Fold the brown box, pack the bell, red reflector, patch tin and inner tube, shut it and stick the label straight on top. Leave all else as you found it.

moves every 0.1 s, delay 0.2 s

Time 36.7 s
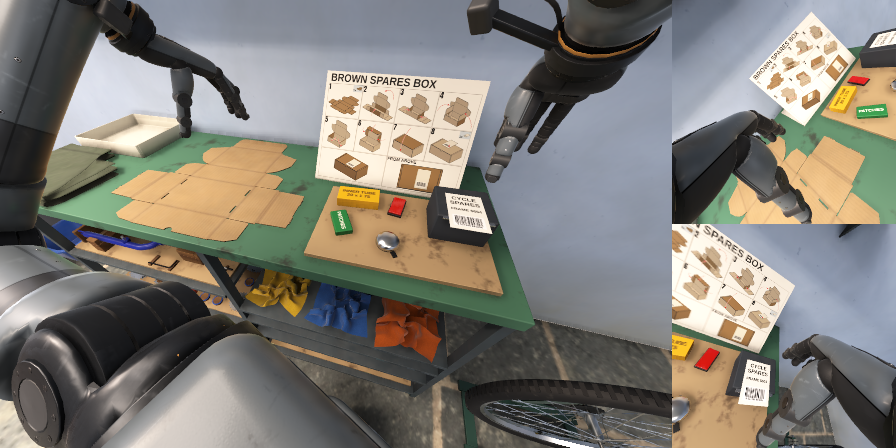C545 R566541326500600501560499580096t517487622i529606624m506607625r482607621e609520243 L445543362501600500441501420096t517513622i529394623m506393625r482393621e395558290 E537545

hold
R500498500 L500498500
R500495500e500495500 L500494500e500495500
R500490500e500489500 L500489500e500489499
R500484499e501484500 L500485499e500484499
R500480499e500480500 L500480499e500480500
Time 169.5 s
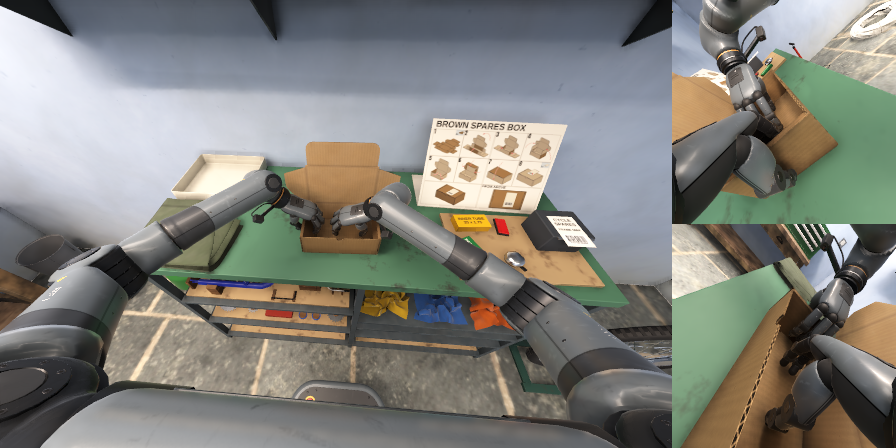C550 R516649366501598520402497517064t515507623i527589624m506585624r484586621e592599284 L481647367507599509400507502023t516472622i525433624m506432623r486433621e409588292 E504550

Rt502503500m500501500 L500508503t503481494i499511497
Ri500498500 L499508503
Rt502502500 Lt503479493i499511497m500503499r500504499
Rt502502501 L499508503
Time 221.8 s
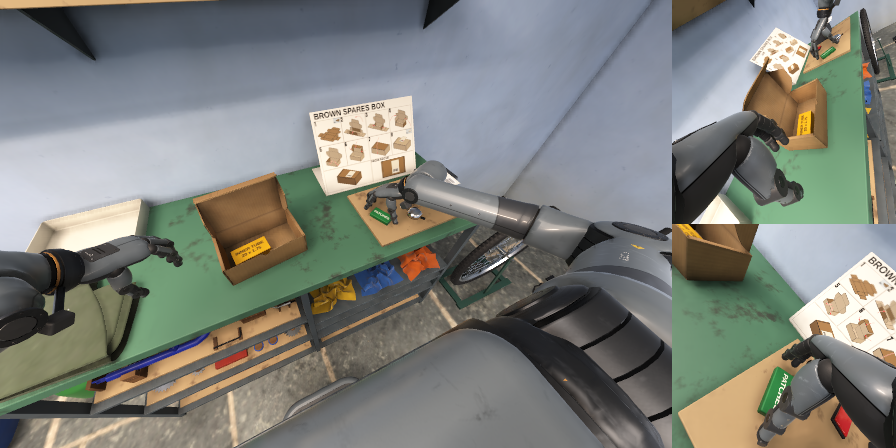C550 R543644384500600500427500568096t517490622i529604624m506604624r482603621e611577297 L412608304496599511460509409059t516491624i527416625m506415624r484416621e383558190 E476550

hold
hold
Rm500500501
Rt500503501i500498500m500496501r500498500
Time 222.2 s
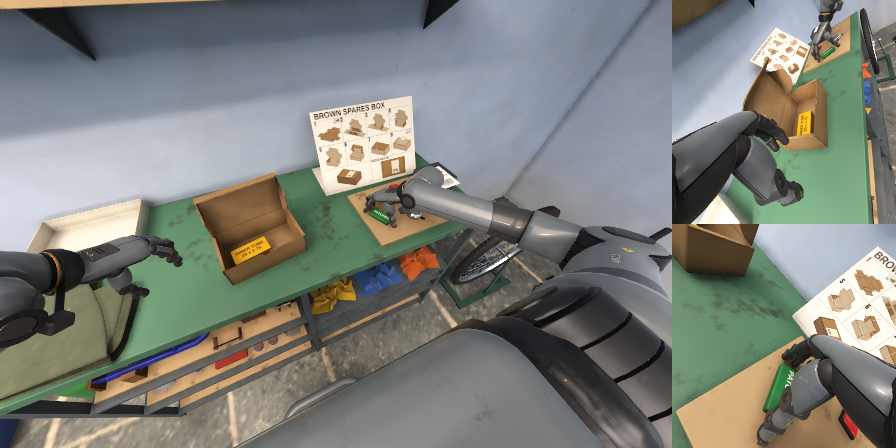C550 R543646384500600501427500568096t517490622i529604624m506603624r482603621e611578297 L412608304496599511460509409059t516491624i527416625m506415624r484416621e383558190 E476550

Rt500506501i500495500m500494500r500495500
Ri499495500
Ri500495500m500494500r500495500
Ri499495500m500493501r500495500
Ri500495500r500495500
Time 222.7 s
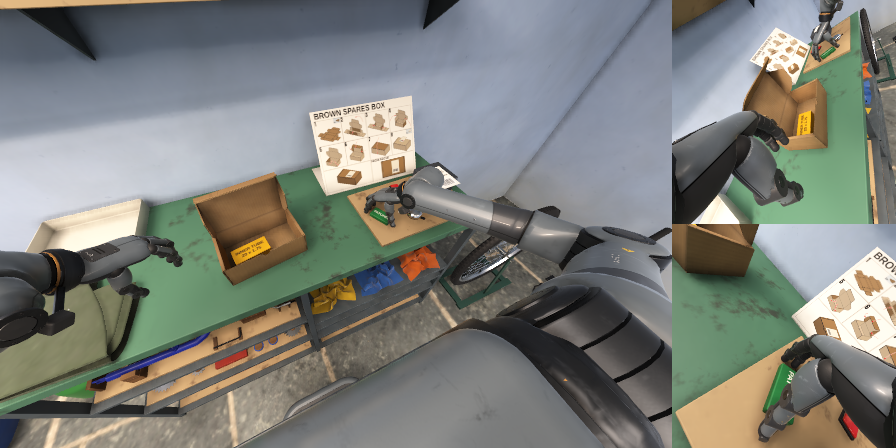C550 R543646384500600501427500568088t517495623i528598625m506601624r483598621e611578296 L412608304496599511460509409059t516491624i527416625m506415624r484416621e384558190 E476550

Rt499495500i500495500r500495500
Ri499495500m500494500r500495500
Ri499495500r500495500
Ri500495500r500495500
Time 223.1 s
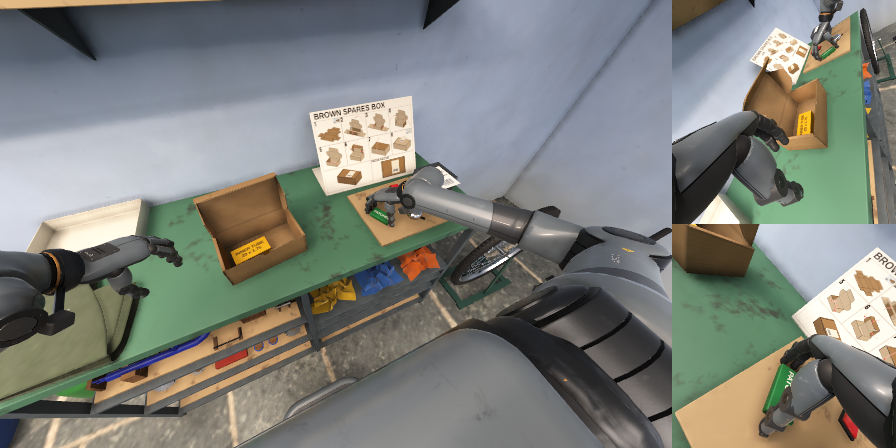C550 R543646384500600501427499568084t517494624i528591625m506598624r483592621e611578297 L412608304496599511460509409059t516491624i527416625m506415624r484416621e384558190 E476550

Ri500495500m500494501r500495500
Ri499495500r500495500
Ri499495500m500494500r500495500
Ri500495500m500495500r500495500
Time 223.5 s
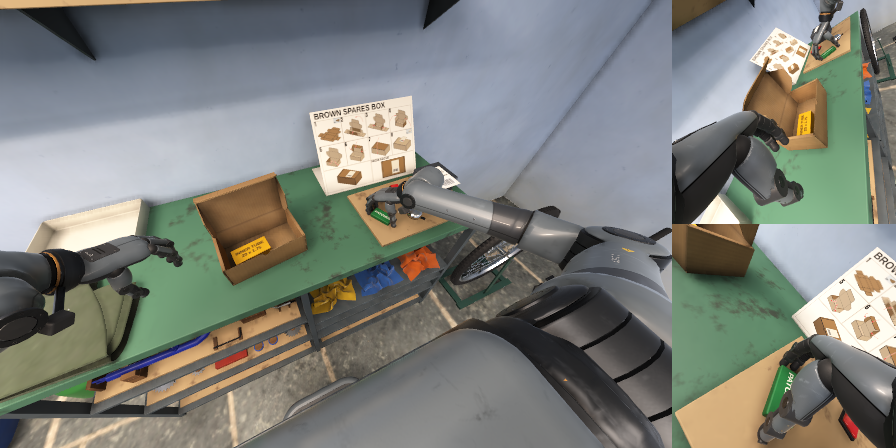C550 R543646384500600501427499568084t517491623i527586625m506595624r484587621e611578297 L412608304496599511460509409059t516491624i527416625m506415624r484416621e384558190 E476550

Ri500495500m500495500r500495500
Ri500495500m500495500r500495500
Ri500495500m500495500r500501500
Ri500495500m500495500
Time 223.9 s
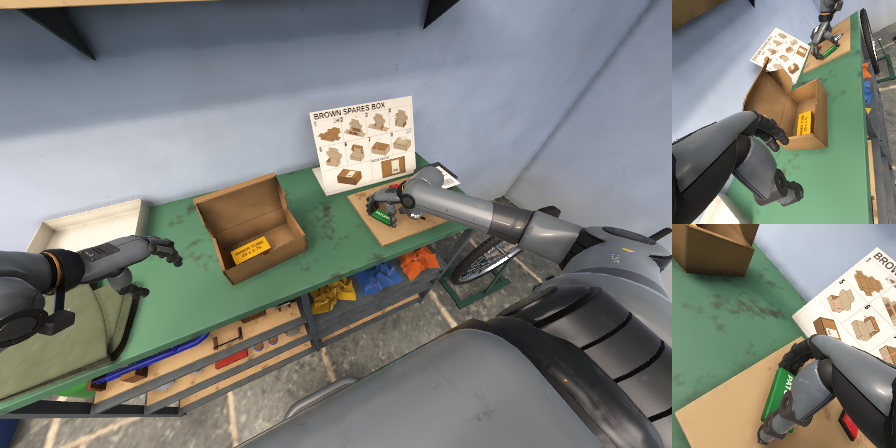C550 R543646384500600501427499568080t517490623i527582625m506592624r484581621e611578297 L412608304496599511460509409059t516491624i527416625m506415624r484416621e384558190 E476550

Rm500495500
Ri500499500m500495500
Rm500495500
Rm500495500
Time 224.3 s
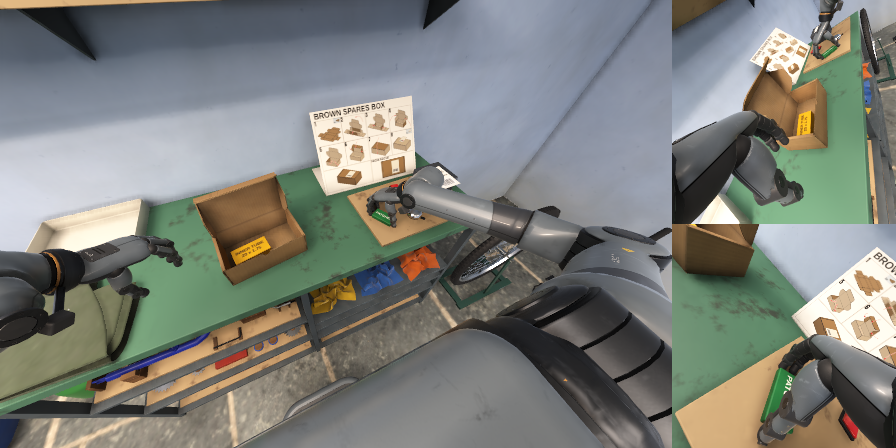C550 R543646384500600501427499568077t516490623i527580625m506586624r484582621e611578297 L412608304496599511460509409059t516491624i527416625m506415624r484416621e384558190 E476550

Ri500499500m500495500
Rt500512503i500495500m500499500r500499500
Rt501522504i499490499m500497500r500498500
Rt501529503i499486498m500494499r500497500
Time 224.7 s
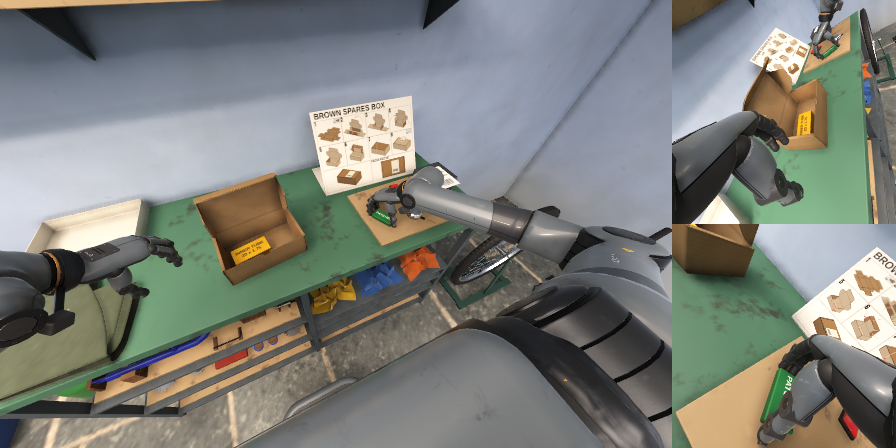C550 R543646384500600501427499568075t516490623i527581625m506582624r484582621e611578297 L412608304496599511460509409059t516491624i527416625m506415624r484416621e384558190 E476550

Ri499486498m500492499r500496500
Rt501525503i499485498
hold
Rr500496499
hold
R501500500
R501488500
R500471500
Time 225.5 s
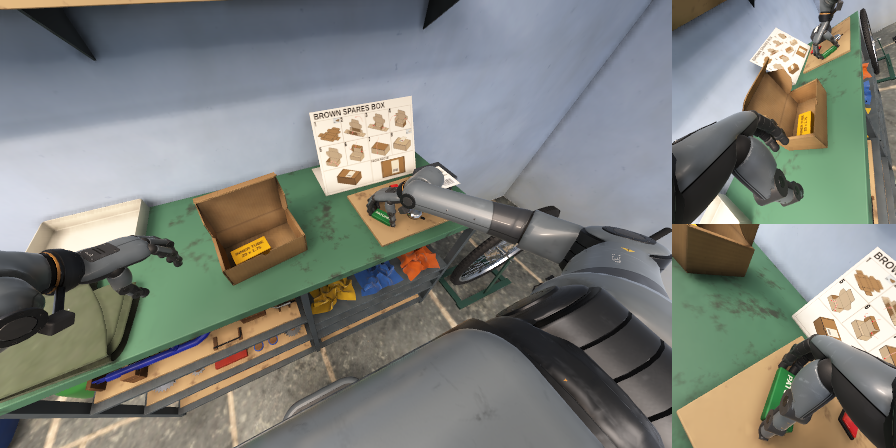C550 R543646384500600501427500568071t516494624i527580625m506583625r484580621e611578297 L412608304496599511460509409059t516491624i527416625m506415624r484416621e384558190 E476550

R497454499500501500500
R493446496
R479452487500502500500
R464465478500503500500
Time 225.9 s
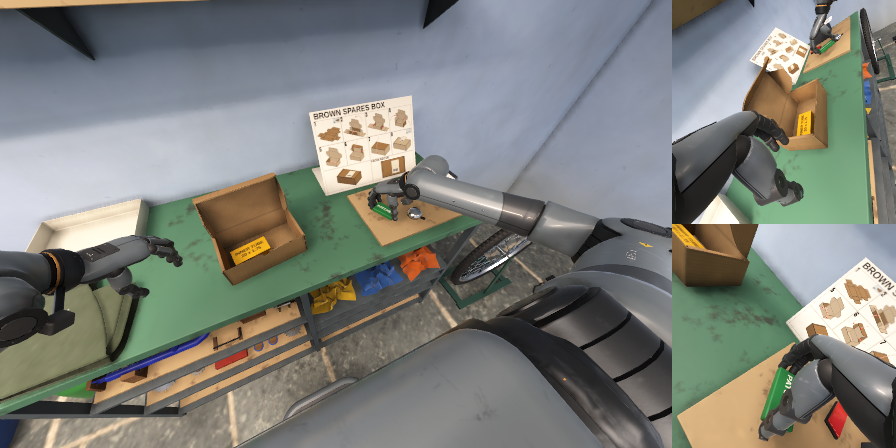C550 R542632384500600500428500569071t516494624i527580625m506583625r484580621e614569296 L412608304496599511460508409059t516491624i527416625m506415624r484416621e383558190 E476550

R454481472500504500500
R449494470500504500500
R447499469500505500500
R447499468500505500500
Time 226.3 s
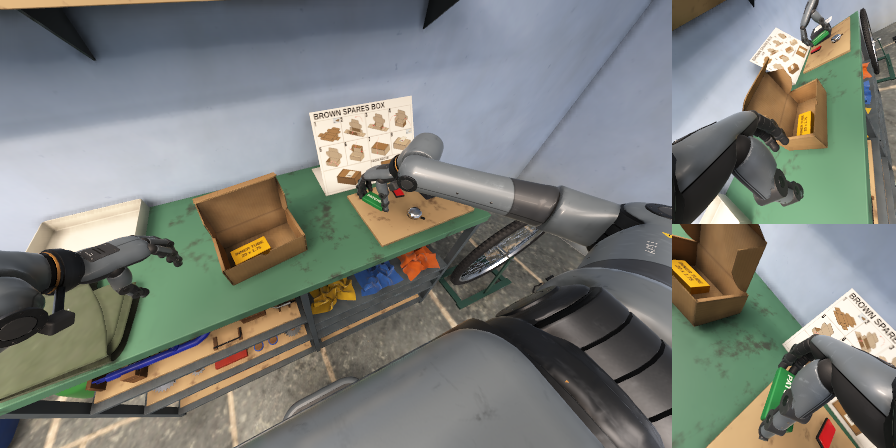C550 R529619375501600501431500572071t516494624i527580625m506583625r484580621e614567298 L412608304496599511460509409059t516491624i527416625m506415624r484416621e383558190 E476550

R447499467500504501500
R447499468500503501500t500524503r500497500
R447499469500503500500
R447499470500502500500
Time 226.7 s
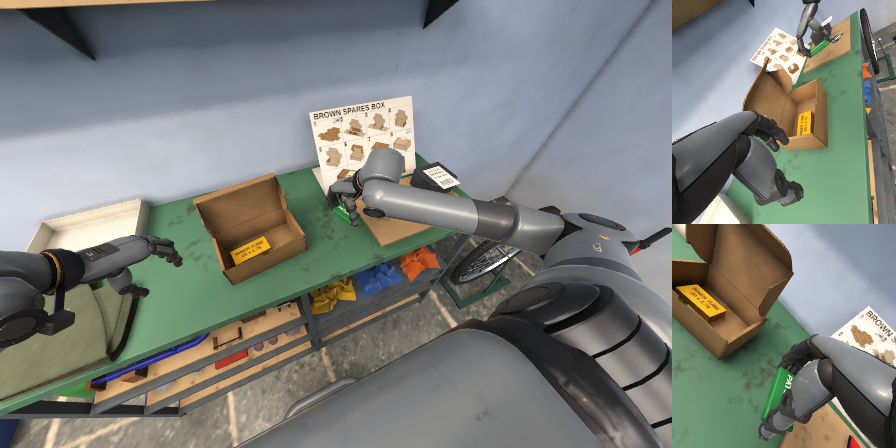C550 R506619361500600501436500577071t516494624i527580625m506583625r484580621e604580304 L412608304496599511460508409059t516491624i527416625m506415624r484416621e383558190 E476550

R446500470500501500500
R446500470e450516518
R446500473500501500500e447512516
R445502477e444510513
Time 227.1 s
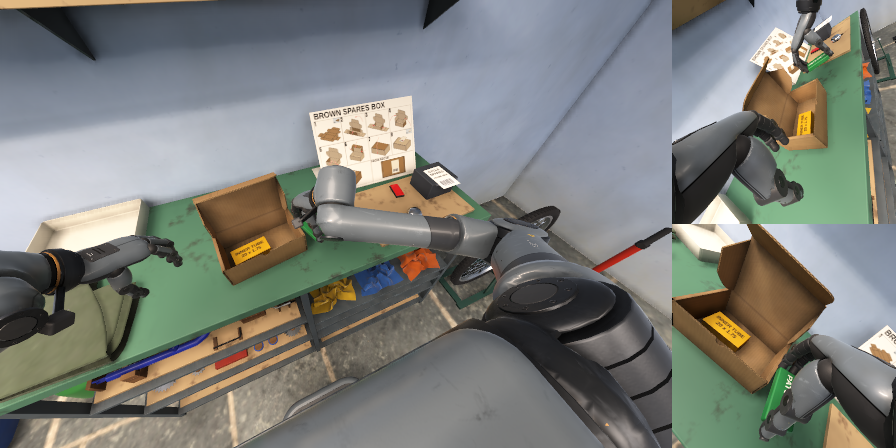C550 R479619345500600500439500579071t516494624i527580625m506583625r484580621e580593315 L412608304496599511460508409059t516491624i527416625m506415624r484416621e383558190 E476550

R443506490500501501500
R442510504500502501500t502524503
R449515513500502500500
R458519517500502500500
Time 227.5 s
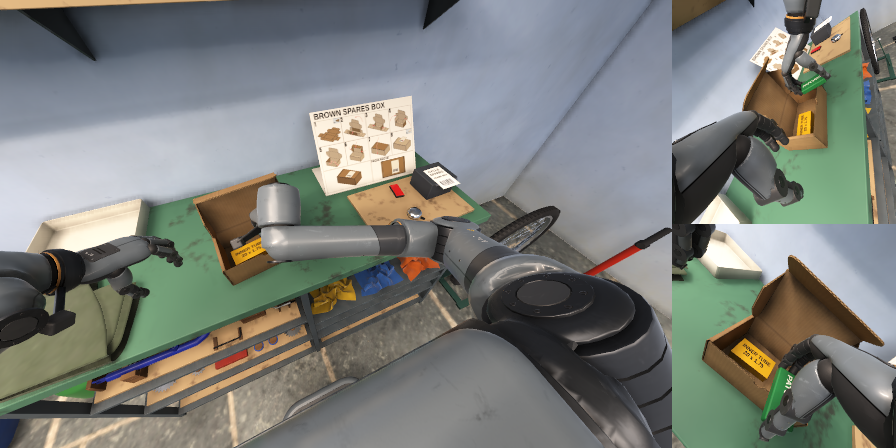C550 R455621338500600500441500581071t516494624i527580625m506583625r484580621e554596319 L412608304496599511460509409059t516491624i527416625m506415624r484416621e383558190 E476550

R472528517
R484537515
R494534512e497505495
R499525508e501504497
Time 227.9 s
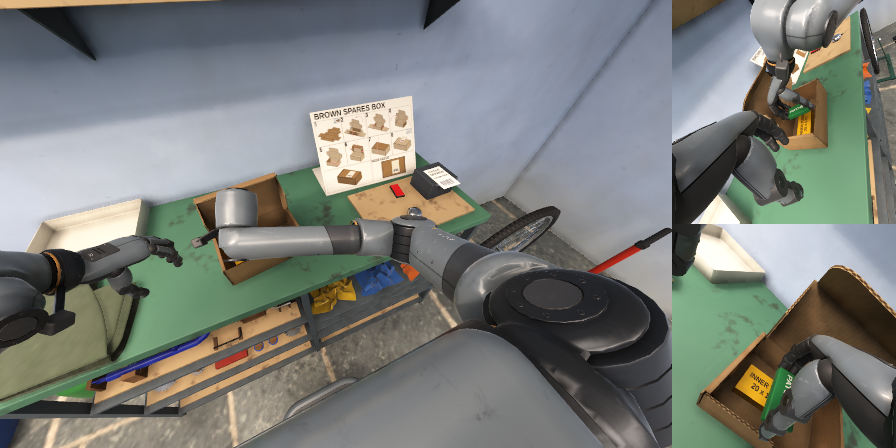C550 R439629344502600500443501582071t516494624i527580625m506582625r484580621e543596319 L412608304496599511460509409059t516491624i527416625m506415624r484416621e384558190 E476550

R501517504e502504497
R501513501e502504497
R500507500e501502499
hold
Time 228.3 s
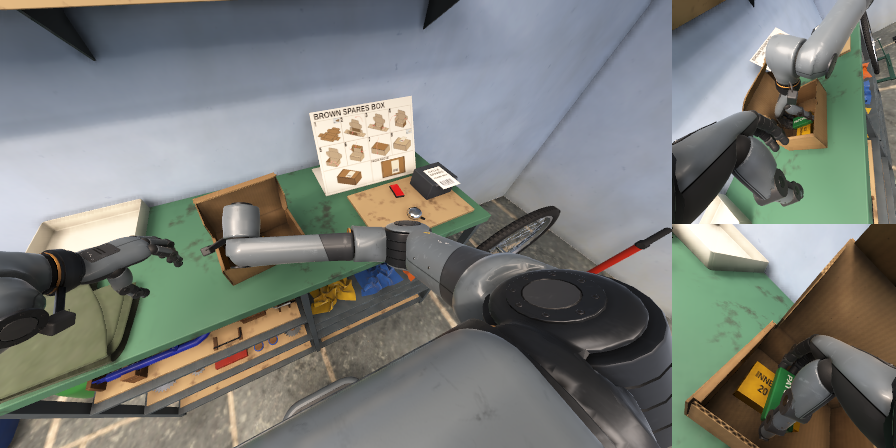C550 R437641347501600500443501582071t516494624i527580625m506582625r484580621e541598317 L412608304496599511460509409059t516491624i527416625m506415624r484416621e383559190 E476550

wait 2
Rt501512502i499493499m500496499r500499500
R501500501t499500500i500499500m500499500r500500501
R501500501500501500500t500499500i500501500m500501500r500501500
Rt500499500i500502500m500502500r500502500
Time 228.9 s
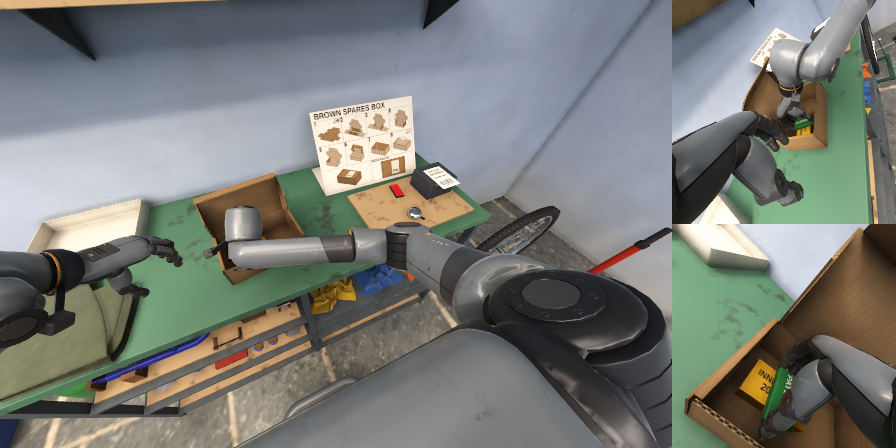C550 R437642347501600500443500582072t516493624i527580625m506583625r484580621e542598317 L412608304496599511460509409059t516491624i527416625m506415624r484416621e383558190 E476550

R500500500500500500500t501500500i500503500m500503500r500503499
Rt500499500i500503500m500503500r500503500
Rt500496499i501512500m500514500r499513500
Ri502516500m500518500r499514500
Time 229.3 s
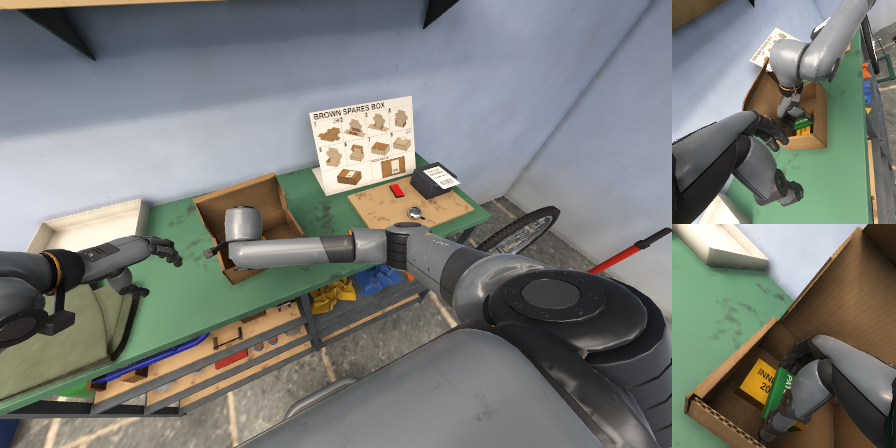C550 R437642347500600500443500582077t516491623i527583625m506585625r484582621e542598317 L412608304496599511460509409059t516491624i527416625m506415624r484416621e383558190 E476550

Rt501498499i501512500m500520498r499513500
Rt501499500i501507500m500514498r499508500
Rt500504501m500503499
R500499500t500507502i500499500m500498500
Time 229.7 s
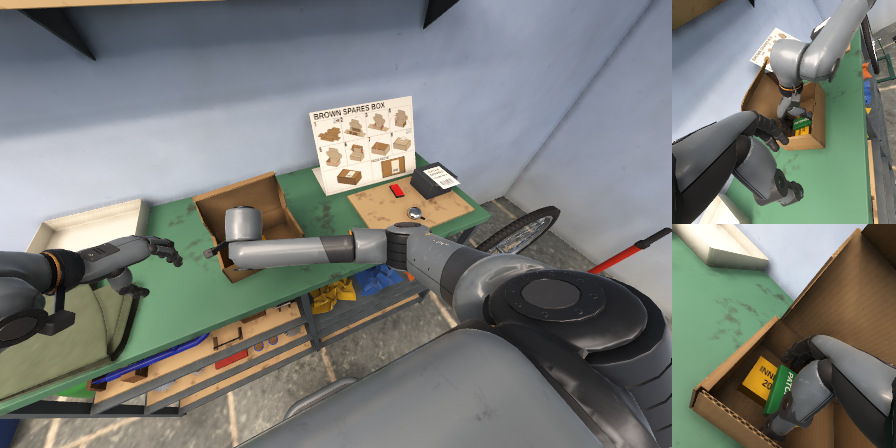C550 R437642347500600500443500582096t517489622i528599625m506604624r483598621e542598317 L412608304496599511460509409059t516491624i527416625m506415624r484416621e384558190 E476550

Rt500510503i500496501m500496501
R500499500t500513503i500494501m500495501
R500492500t500512502i500494501m500495501
R501480499t500493498i500504499m500500499
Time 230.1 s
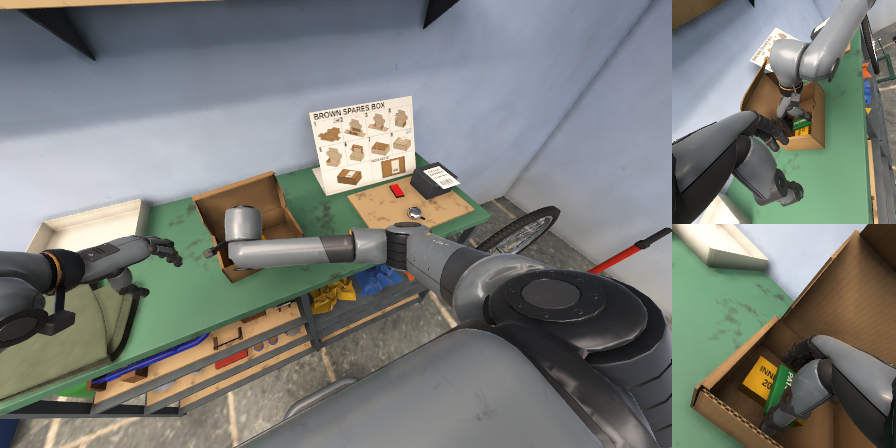C550 R437642347500600500443500582083t517499625i528597626m506601625r483601621e542598317 L412608304496599511460509409059t516491624i527416625m506415624r484416621e384558190 E476550

R502472497
R505471493m500502500
R510472490500501500500
R518475488
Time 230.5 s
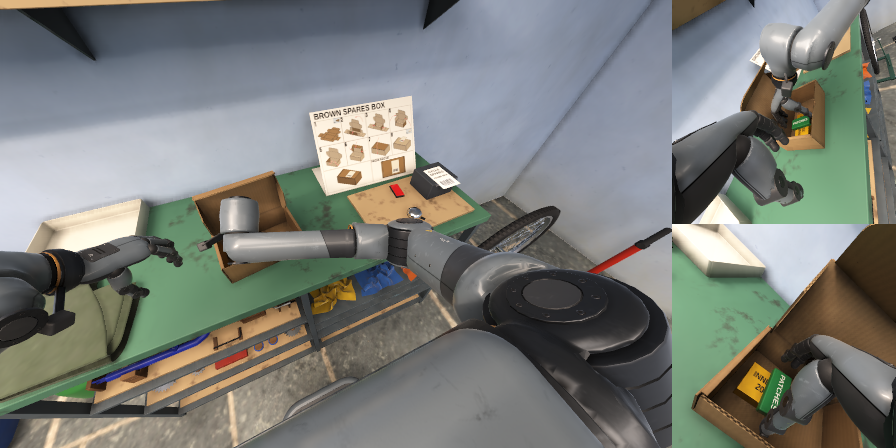C550 R438631346500600500443500582090t517495624i528600625m506601624r483601621e542596318 L412608304496599511460509409059t516491624i527416625m506415624r484416621e384558190 E476550

R531479485500502500500e526500502
R547482482499504500500e539502499
R559486488499505500500
R563491502500506499500
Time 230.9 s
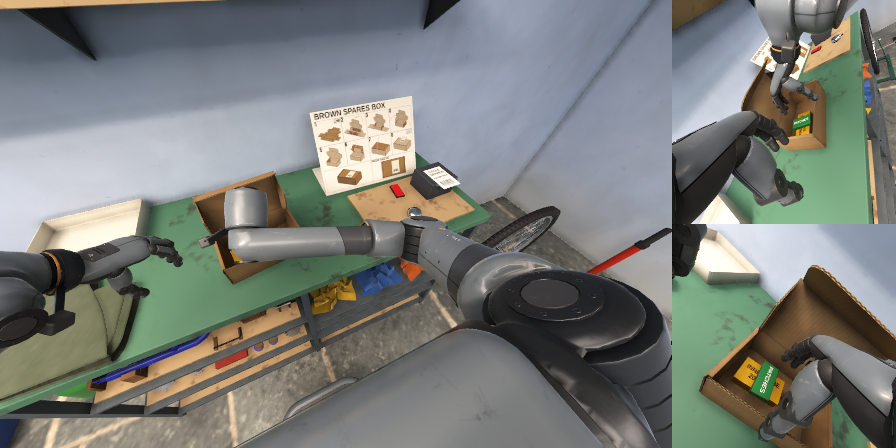C550 R448623340499600501445499584092t517493623i529601625m506601625r483601621e549596319 L412608304496599511460509409059t516491624i527416625m506415624r484416621e384559190 E476550

R563496515500506499500
R560499525499505499500
R558501532499505499500e552484487
R556501535499505499500
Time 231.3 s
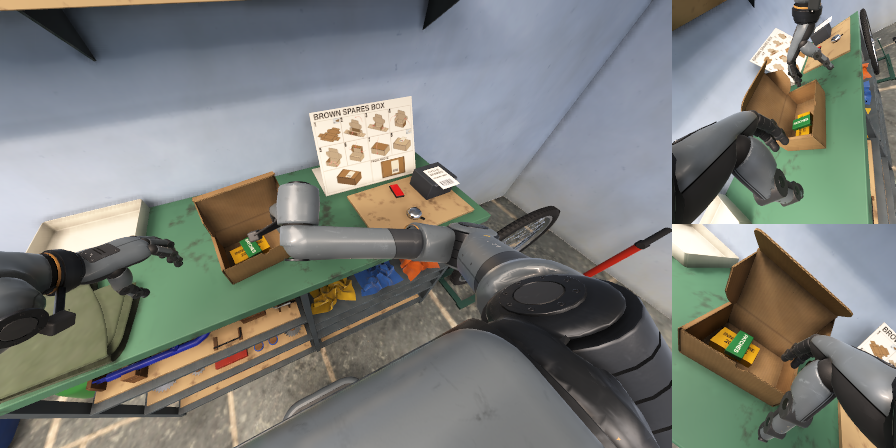C550 R478619345499600501453499588092t517493623i529601625m506601625r483601621e578596314 L412608304496599511460509409059t516491624i527416625m506415624r484416621e383559190 E476550

R554501537500504500500
R553502541500504500500
R550502542500504499500
R549502544500504499500
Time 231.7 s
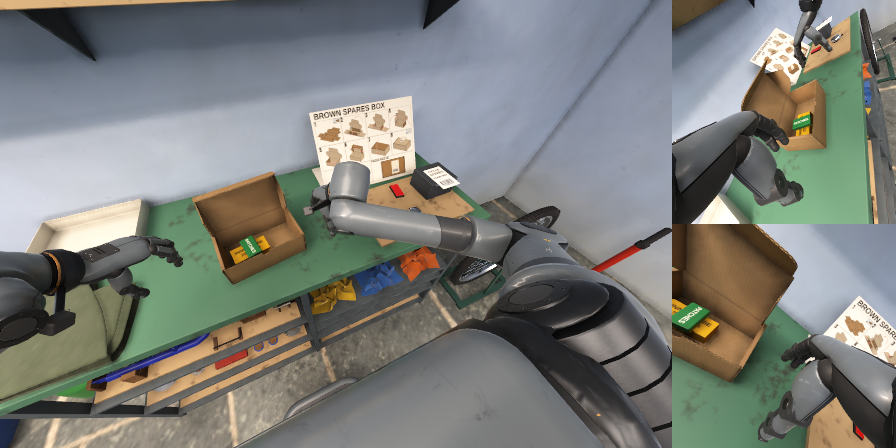C550 R502620361499600500459500591092t517493623i529601625m506601625r483601621e597588307 L412608304496599511460509409059t516491624i527416625m506415624r484416621e383559190 E476550

R548502545500504500500e519480492
R549502545501504500500
R548501544501503500500
R549502544500503500500
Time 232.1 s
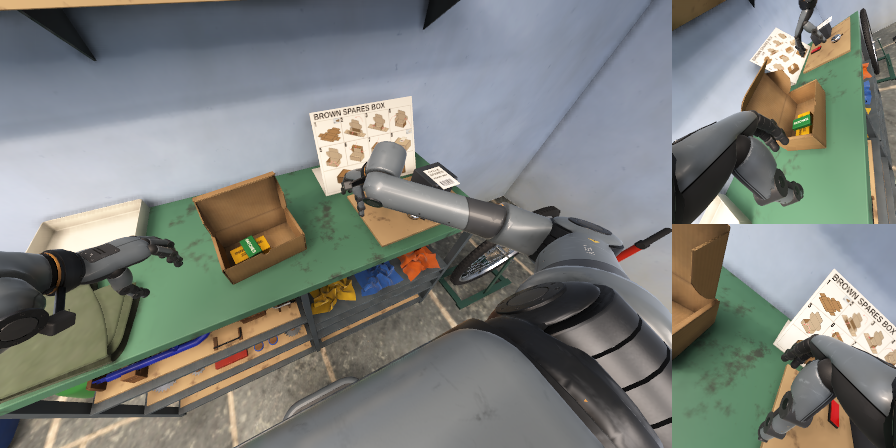C550 R521620378500600500464500593092t517493623i529601625m506601625r483601621e604581304 L412608304496599511460509409059t516491624i527416625m506415624r484416621e384559190 E476550

R549502545500504500500
R548502544501504499500
R547502544501504499500
R547502544501503500500
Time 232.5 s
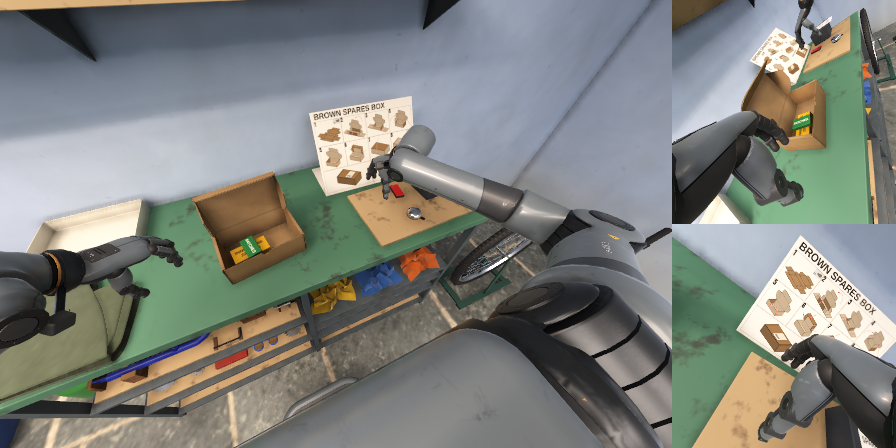C550 R545621401500600500469500595092t517493623i529601625m506601625r483601621e606576304 L412608304496599511460509409059t516491624i527416625m506415624r484416621e383559190 E476550

R542508539501503500500
R531519528
R519528517
R507532507501501499500
